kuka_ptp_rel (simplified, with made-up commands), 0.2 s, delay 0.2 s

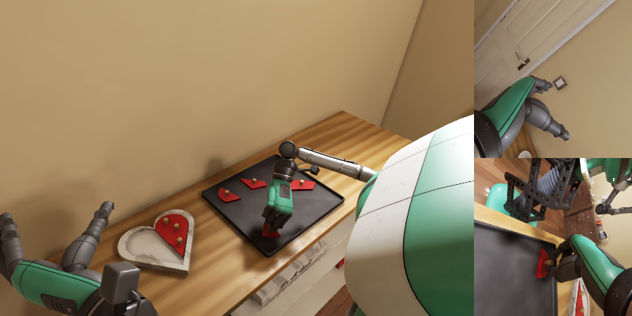R joints -23 55 30 105 103 -96 -127, 320 -396 47, 33 19 -92, -49 87 0, 1, tips 15 36 124, 16 61 125, 7 44 70, -10 40 61, -21 39 55. L joints 44 28 -30 137 1 -67 128, 518 43 439, 61 -79 3, -79 -61 -4, 96, tips 15 12 123, 21 -106 124, 4 -106 125, -13 -107 122, -28 -104 102. Torso joints 240. Base. Camera 211 227 748, 27 -76 -60, -94 -35 3

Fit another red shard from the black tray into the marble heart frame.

R: PTP_REL {A1 -0.20, A2 -1.77, A3 2.03, A4 3.85, A5 -1.29, A6 3.58, A7 8.84}
R: GRIP(0.3)
R: SET_middle({middle_x 0.0, middle_y 0.1, middle_z -1.9})
R: SET_ring({ring_x -0.5, ring_y 0.4, ring_z -1.1})
R: SET_little({little_x -0.3, little_y 0.9, little_z -0.6})
